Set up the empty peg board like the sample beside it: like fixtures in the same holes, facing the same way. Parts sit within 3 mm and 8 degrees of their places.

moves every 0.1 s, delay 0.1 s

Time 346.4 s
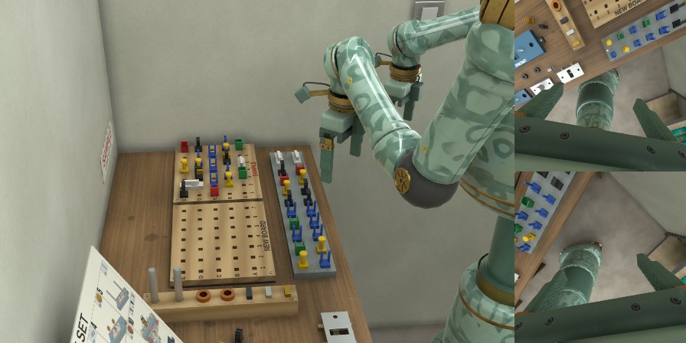C531 R585681597499600500556500583110e655605601 L544666526499600500556501583110e567631460

hold
B500499502
B499498507
B498496513
B497494520
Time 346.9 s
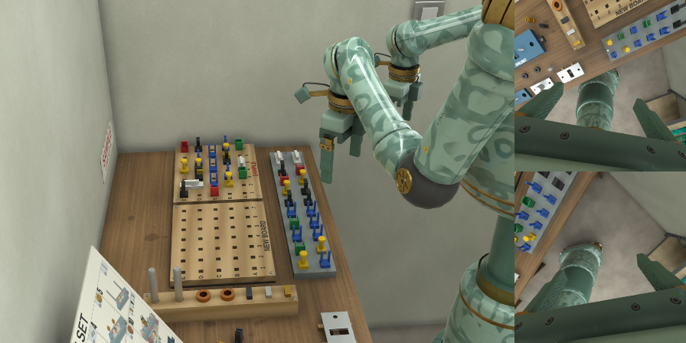C531 R584681597499600500555500584110e654605602 L543666525500600500554501584110e568631460

B496492527
B495490534
B494488541
B493486547
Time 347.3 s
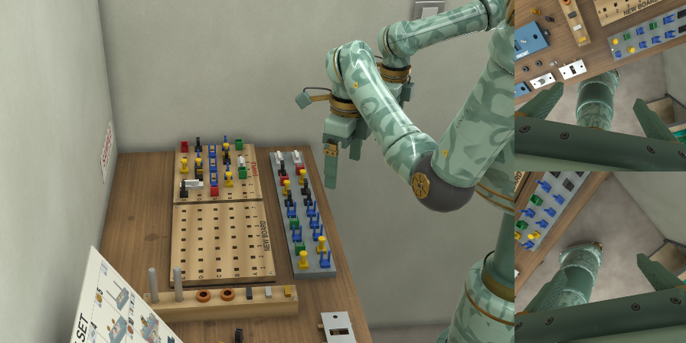C531 R577681595499600500547500588110e646605607 L544666519500600500546501589110e575631457

B493484552
B492482557
B492481563
B491479568
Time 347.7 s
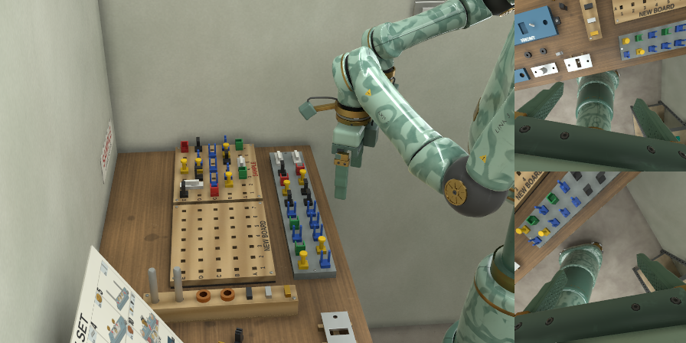C531 R567681591499600500531500595110e633605614 L546666511500600499531501595110e587631454

B491478572
B490477576
B490476579
B489475581
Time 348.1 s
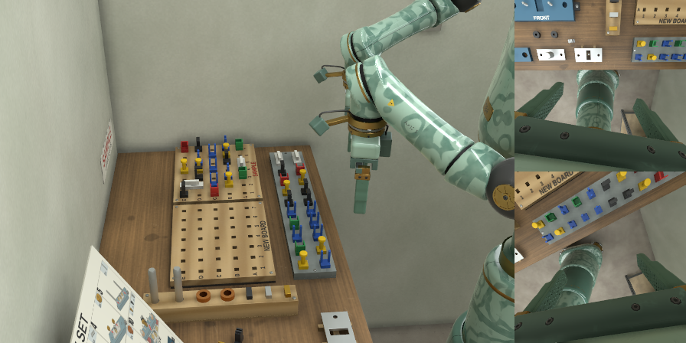C531 R554681582499600500510500600110e613605619 L552666500500600499509501600110e603631453

B489474584
B489473586
B489473586
R500500500 L500500500 B489473587
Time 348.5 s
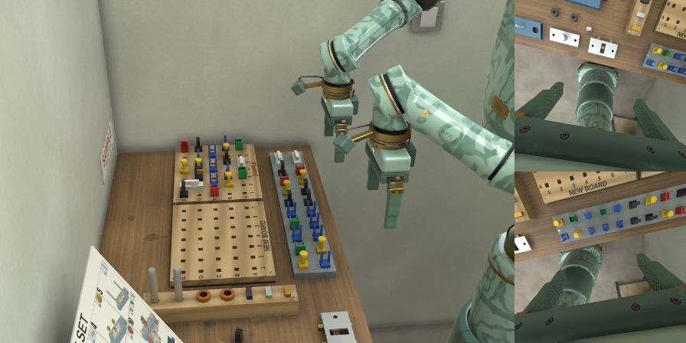C531 R542681570500600500485500599110e590605620 L560666489500600499484501599110e622631457

B489473588
B489473587
B489474587
B489475584
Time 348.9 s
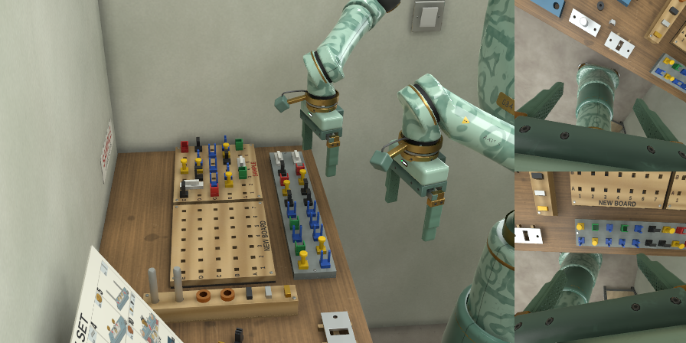C531 R534681554500600500460500592110e567606615 L572666481500600499460501591110e639631465

B489475583
B489475580
B490476577
B490478573
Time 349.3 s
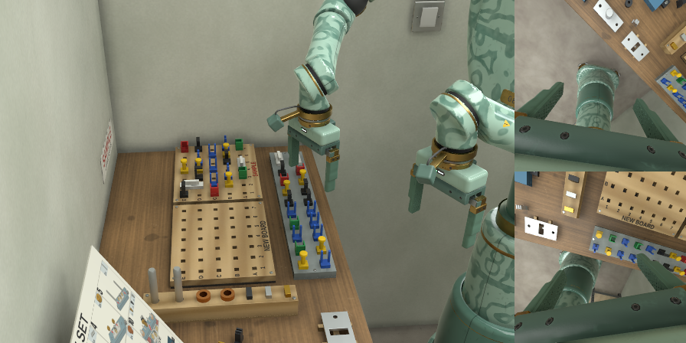C531 R530681538500600500440500580110e548606606 L584666476500600499439501579110e653631477

B491479569
B491480565
B492482558
B493484554
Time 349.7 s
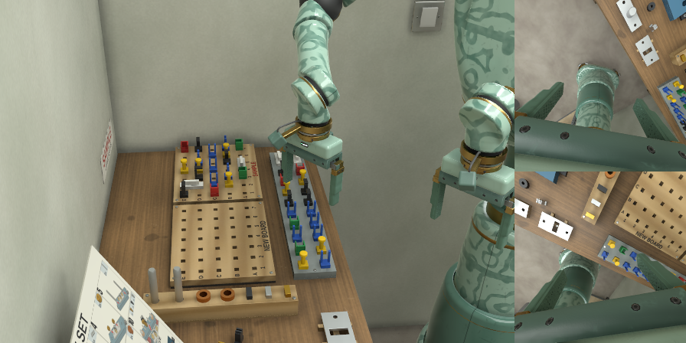C531 R529681525500600499426500567110e534606595 L594666474500600500425501566110e662631488

B494485549
B494487543
B494489536
B496491529
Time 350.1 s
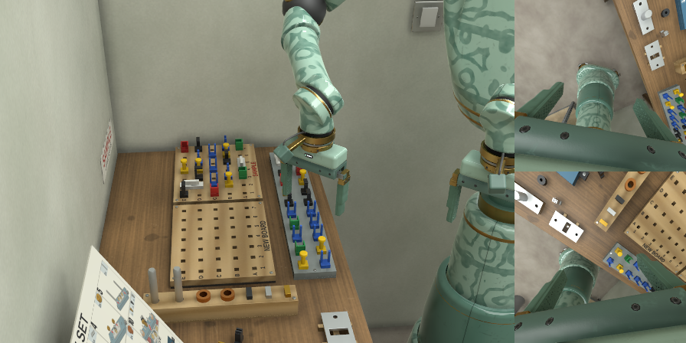C531 R530681516500600499418500557110e526606586 L601666474500600500417501556110e667631496

B497493522
B498495516
B498498509
hold
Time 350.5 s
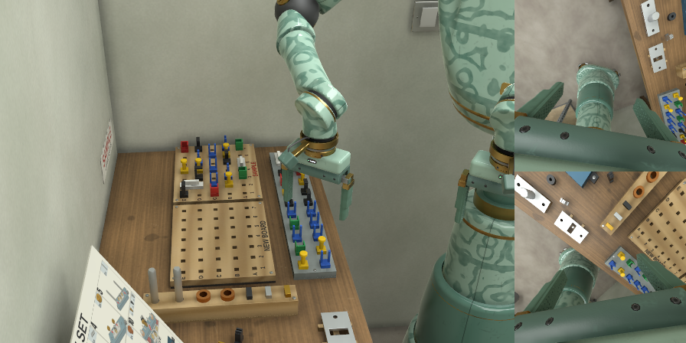C531 R531681512500600499415500553110e523606582 L604666474501600500415501552110e668631500

hold
hold
hold
hold
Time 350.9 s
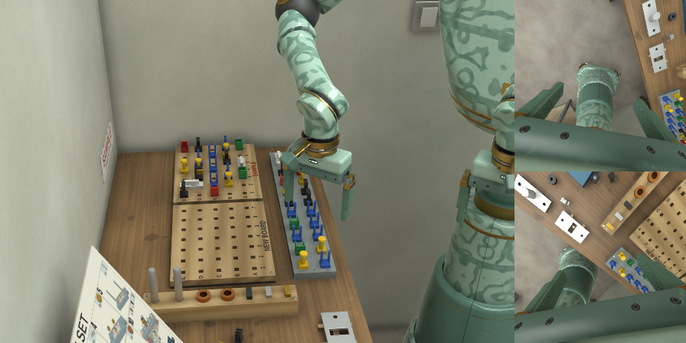C531 R531681512500600499415500553110e524606582 L604666474500600500415501552110e668631500

hold
R501498499500501500500
R501497497499502500500e502503501
R501495495498504499500e504505503
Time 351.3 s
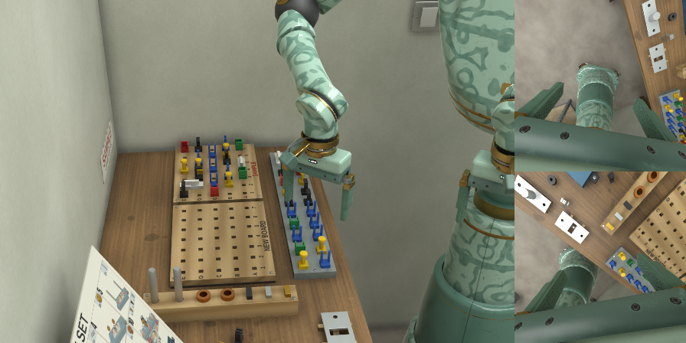C531 R531681512500600499416501554110e524606582 L604666474501600500415501552110e668631500

R501493495497506498500e506507504
R500491494496508498500e507508505
R499490493496510498500e509510506
R496488495496513498500e511512508
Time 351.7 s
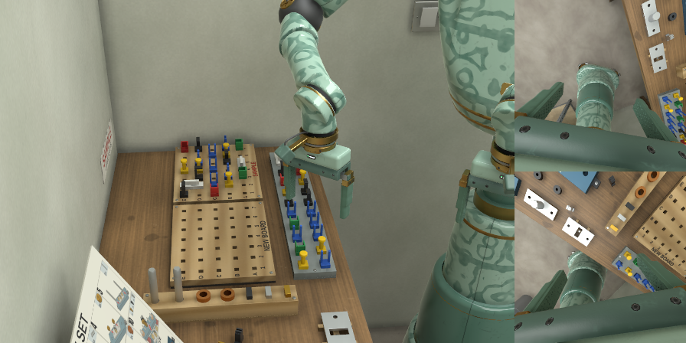C531 R531677509503600494422506563110e527609584 L604666474501600500415501552110e668631500

R492487497495515498500e513513510
R488487501495517498500e515513513
R483486506495519498500e516513514
R479487512496521498500e518513516
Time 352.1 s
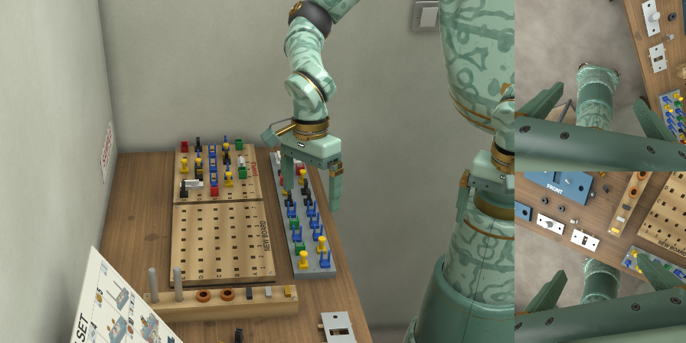C531 R526672509504599486440514579110e533614589 L604666474500600500415501552110e668631500

R474488520497524499500e520513518
R471489529498525499500e521512521
R467490539499527500500e522511523
R465491549501529501500e524509524
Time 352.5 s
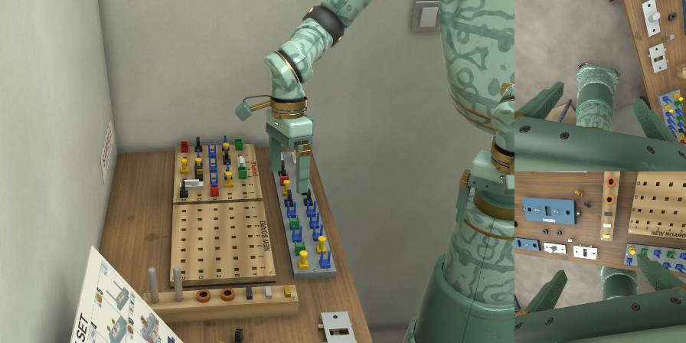C531 R514667521500598482473518595110e541619598 L604666474501600500415501552110e668631500

R465492559502530501500e525507525
R466493569504530502500e525505527
R469493577505530503500e525503528
R474490583507530504500e525500528
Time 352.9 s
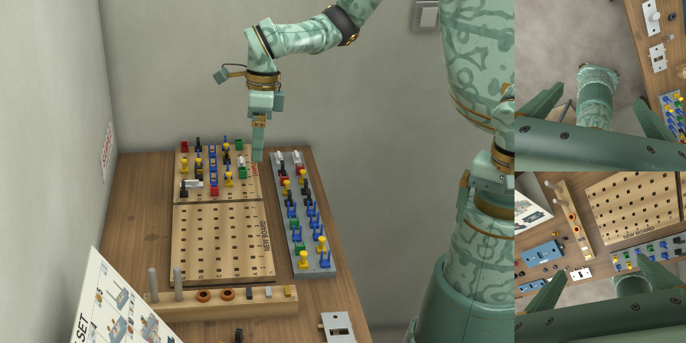C531 R500664549492599487515514598110e552622610 L604666474501600500415501552110e668631500

R479488588508530504500e525498527
R485486589508529505500e524496526
R490483589509527505500e524494525
R496480585510525505500e522492523
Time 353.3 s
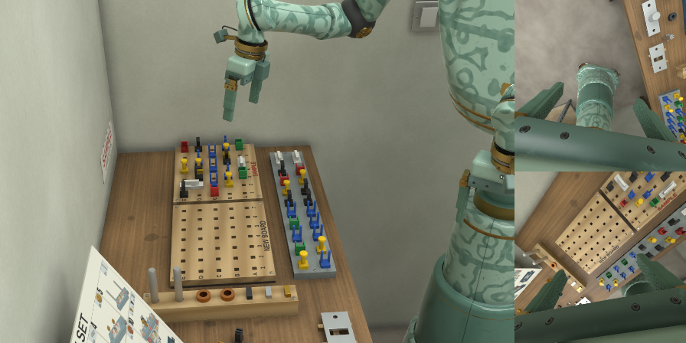C531 R493659587484599503554506584110e562620621 L604666474500600500415501552110e668631500

R500479578510523505500e519492521
R504479571509520505500e518492519
R506479561509517505500
R507480551508514504500
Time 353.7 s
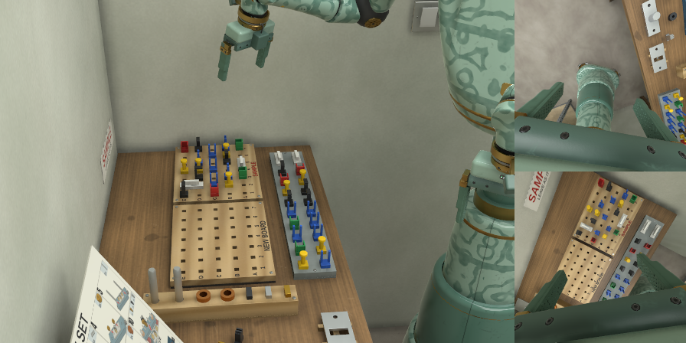C531 R494650617481596521576501565110e570616630 L604666474500600500415501552110e668631500

R506484539506511503500
R505488528504508503500
R503492516503505502500
R502497507
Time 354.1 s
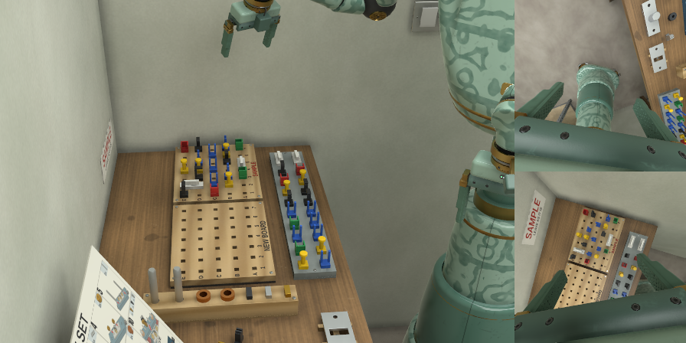C531 R496645630480594529584501555110e574614633 L604666474500600500415501552110e668631500

R500499501
hold
hold
hold
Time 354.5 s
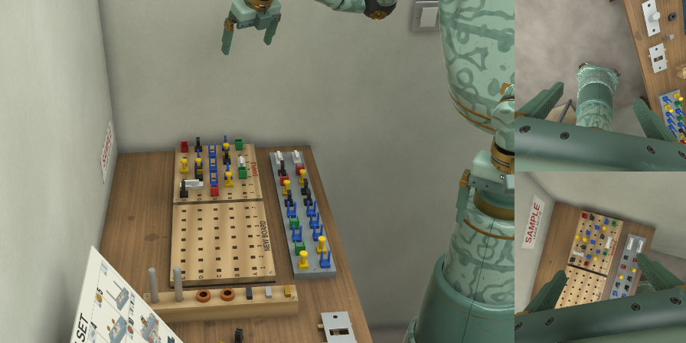C531 R496644630480593530584500554110e574614633 L604666474501600500415501552110e668631500

R501502500 L500502500
R501506500e500505501 L500506500e500506500
R500511500e499510502 L501511500e500512501
R500516500e499515503 L501516500e499518501
R500520500e500517503 L500520500e500520500
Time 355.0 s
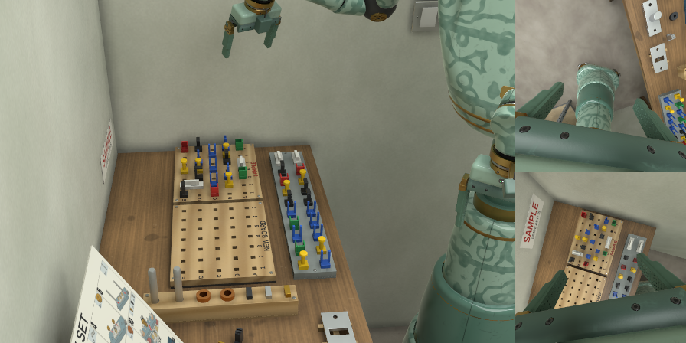C531 R496648630480593530584500554110e574618634 L604669474501600500415501552110e668635500

R500525500e501520502 L500525500e501522498
R500527500e501520501 L500527500e502522497
R501525500e501520501 L500525500e501522498
R501521500e500519502 L500521500e500522500
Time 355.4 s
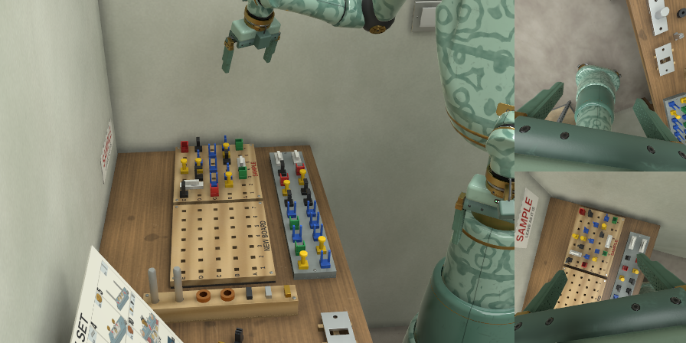C531 R496659630480593530584500554110e574626634 L604680474501600500415501552110e669644499

R500520500e499519502 L500520500e499522501
R500521500e499519502 L500521500e500522500
R500522500e500519501 L500522500e500522500
R500520499e499519501 L500521500e500522500
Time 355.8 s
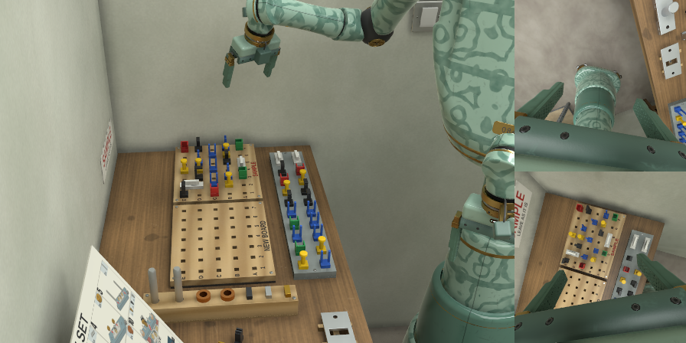C531 R496668630480593530584500554110e574635635 L604689474501600500415501552110e669654499

R501520500e499519502 L501521500e500522500
R500522500e500519502 L500521500e500522500
R500522500e500519502 L501521500e499522500
R500520500e499518502 L500521500e499522500
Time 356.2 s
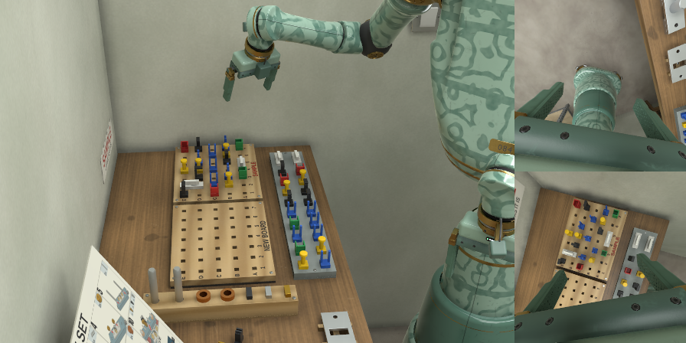C531 R496677630480593530584500554110e574642636 L604698474501600500415501552110e669663499

R500520500e500518502 L500522500e499522500
R501521500e500518502 L500522500e499522500
R501521500e500518502 L500520500e499522501
R500521500e499517502 L500520500e499522500
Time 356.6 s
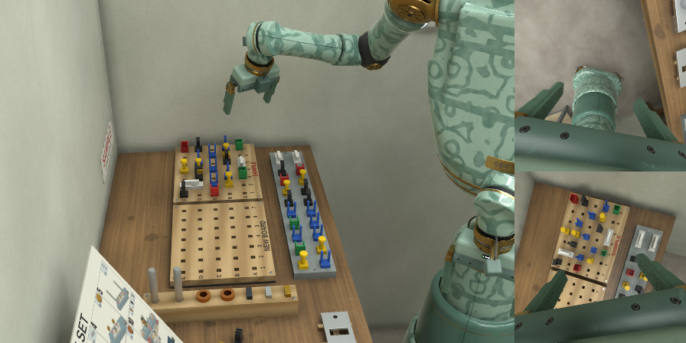C531 R496686630480593530584500554110e574650636 L604708474501600500415501552110e669672499

R500521500e499517502 L500521500e500522500
R500520500e499516502 L501521500e500522500
R501521500e500516503 L501521500e500522500
R501520500e499514504 L500520500e499522501
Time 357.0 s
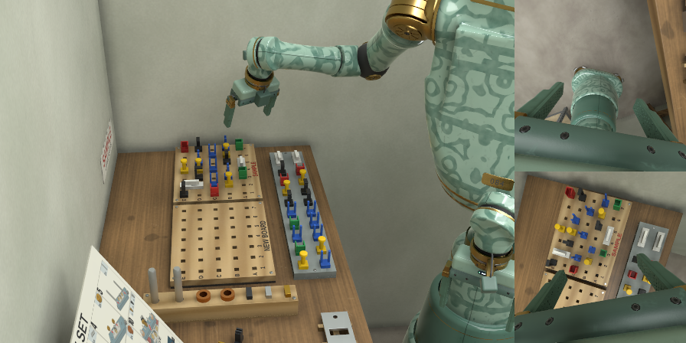C531 R496695630480593530584500554110e574657637 L604716474500600500415501552110e669682499

R500516500e498512505 L500516500e497522503
R500511500e498507505 L500511500e496518504
R500506500e498501505 Le498510502
Re499497503
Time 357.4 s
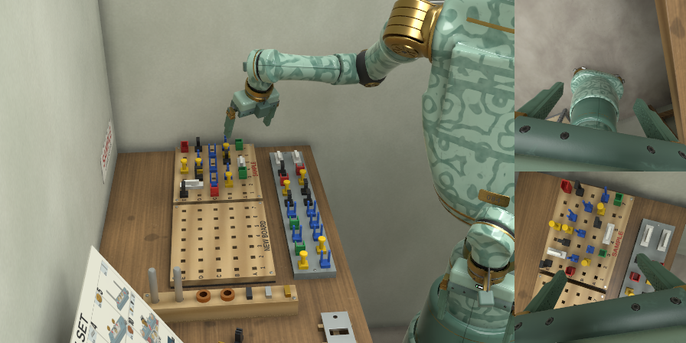C531 R496701630480593530584500554110e574660640 L604723474500600500415501552110e667689500

hold
hold
hold
R501502500499500499460
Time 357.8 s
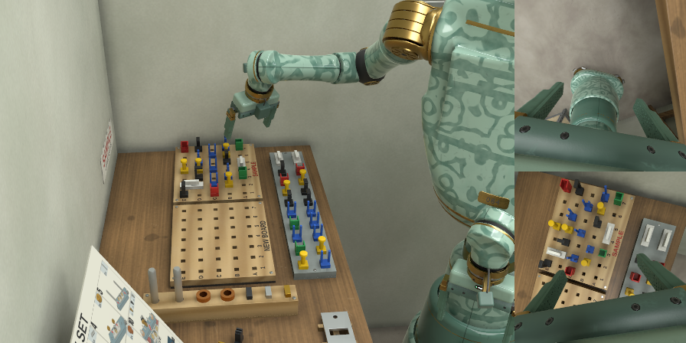C531 R496701630480593530584500554110e574659640 L604722474500600500415501552110e667689500

R505509501497502497460
R510518503493505496460
R519532506487510493464
R527541508483514491500
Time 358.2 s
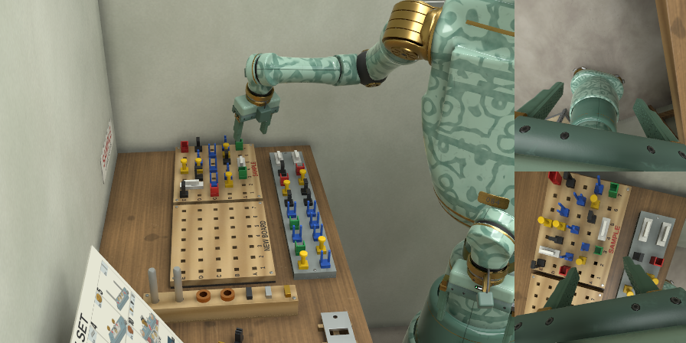C531 R500708631488597522588500548040e577661639 L604722474500600500415501552110e667689500

R533543511482519492500
R535537514484521494500e526514489
R533525515489520497500
R528515513494518499500
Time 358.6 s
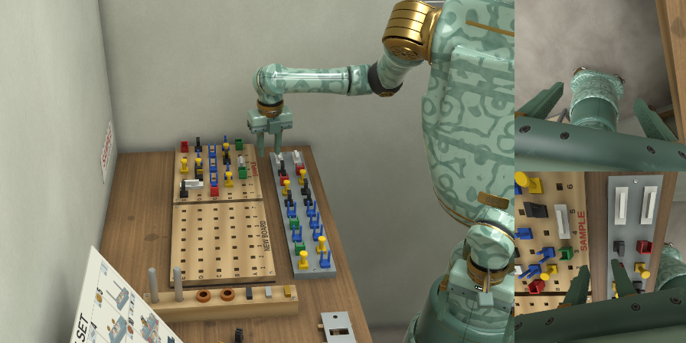C531 R514724637500600500598500521034e587666635 L604723474501600500415501552110e667689500

R520511509498513500500
R512511506500508500500
R506507503
R502502501500501500500
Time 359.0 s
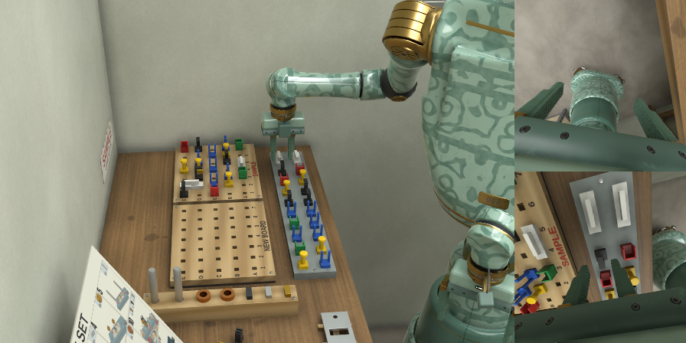C531 R520728640500600499600500508034e592668633 L604723474500600500415501552110e667689500

hold
hold
R500509500
R500518501501500500500
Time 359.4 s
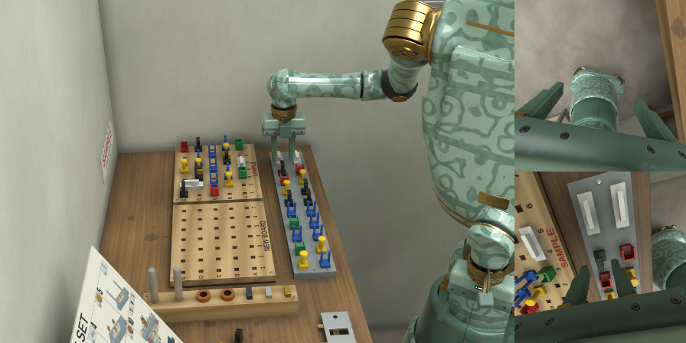C531 R520729640500600498600500508034e592668633 L604722474500600500415501552110e667689500

R500522501
R500521500
R500517500
R500511500
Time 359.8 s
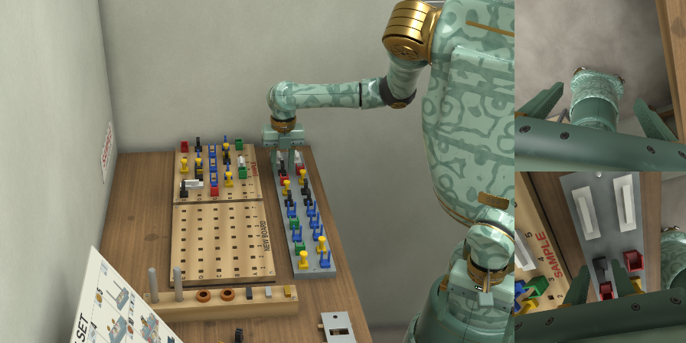C531 R521738640500600499600500508034e591671629 L604723474500600500415501552110e667689500

R500505500
R501502500500501500466
hold
R500500500500500500500
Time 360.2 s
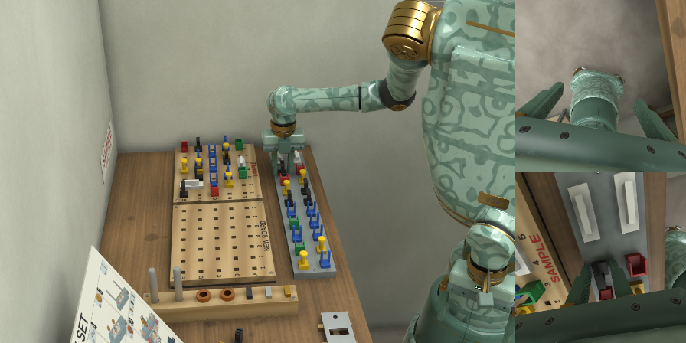C531 R521740640500600499600500507021e591672629 L604723474500600500415501552110e667689500

hold
R500499500
R500494500
R500487500
R500478501e502494506
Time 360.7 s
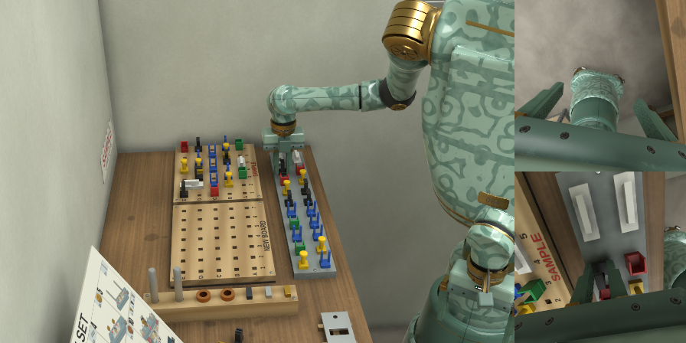C531 R521737640500600499600500507021e591671630 L604723474501600500415501552110e667689500

R500471500500499500500e502492508
R499470496500495500500
R496472492500489500500
R493480485500479499500
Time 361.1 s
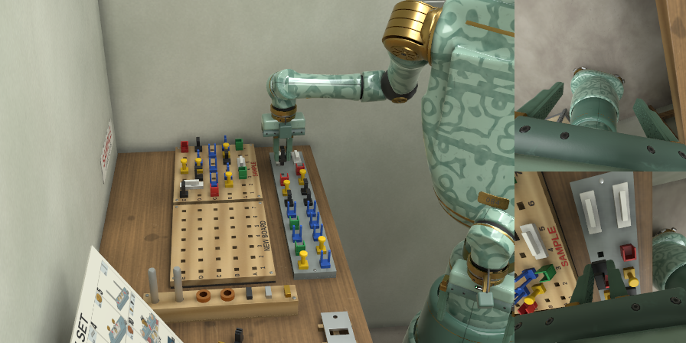C531 R520725638500600500599500515021e592667634 L604723474501600500415501552110e667689500

R489487478499469499500
R485493472499460499500e484500502
R483497468499455500500e481504498
R483500467500453500500e480504498
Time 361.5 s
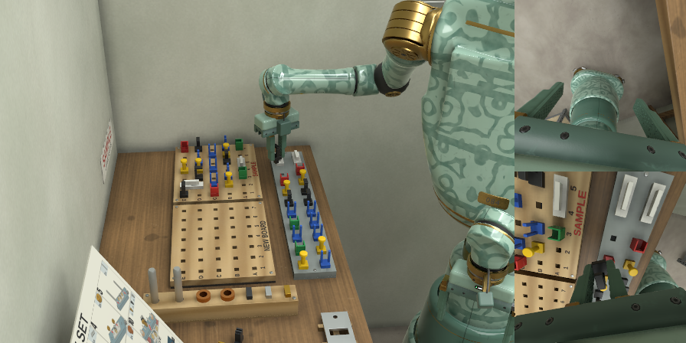C531 R514722627501600499577500564021e586666635 L604723474501600500415501552110e667689500

R483500467500452500500e478502498
R483500467499452500500e477502497
R483500467499452500500e475502496
R483500467500453500500e475502495
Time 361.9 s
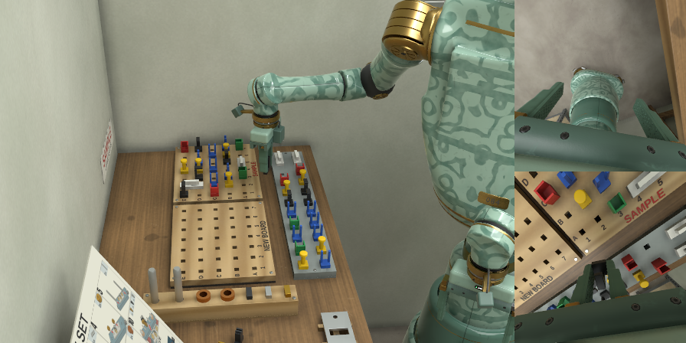C531 R507722614501600499518501598021e576667634 L604723474501600499415501552110e667689500

R483499467500453500500e474502494
R483499467499452500500e473501493
R483500467499452500500e473501492
R483500467500452500500e472500490
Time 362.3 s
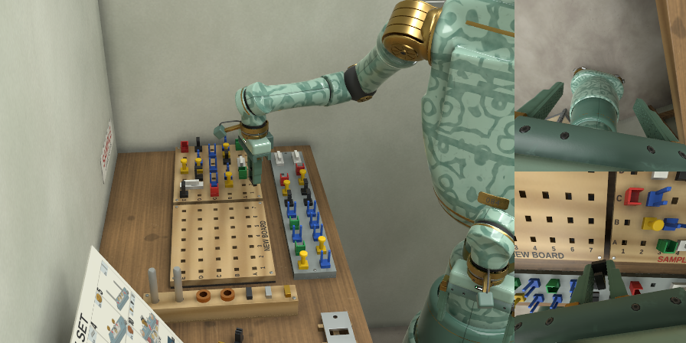C531 R499722599501600499450501587021e564667631 L604723474501600499415501552110e667689500

R483500467500453500500e472501488
R483499467499452500500e472500487
R483500467499453500500e473500485
R485502470499457500500e477501484
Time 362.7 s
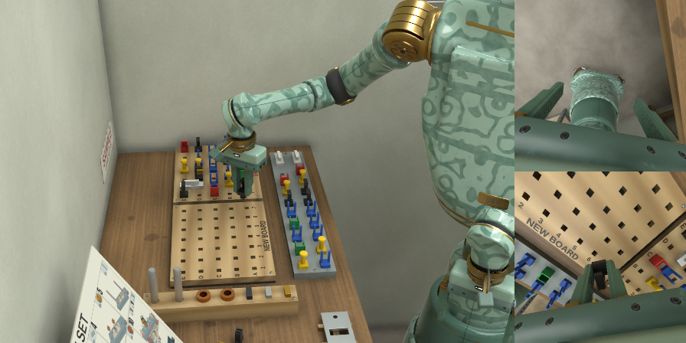C531 R492722586501600499406502535021e552667626 L604723474500600500415501552110e667689500

R487505475500463501500
R491511482500473501500
R495516489499483500500
R498520495499492500500
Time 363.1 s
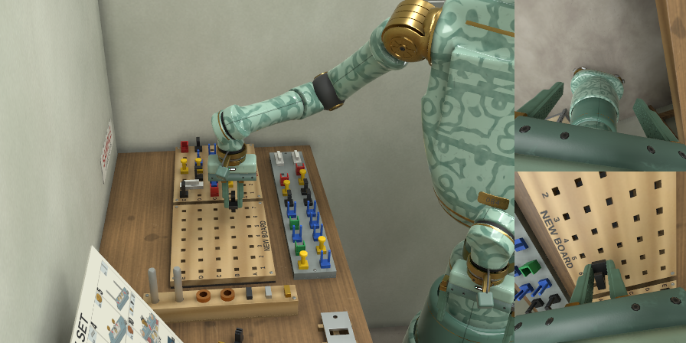C531 R488726577501600499400501495021e547669620 L604723474501600500415501552110e667689500

R499521499
R500516500
R501509500
hold
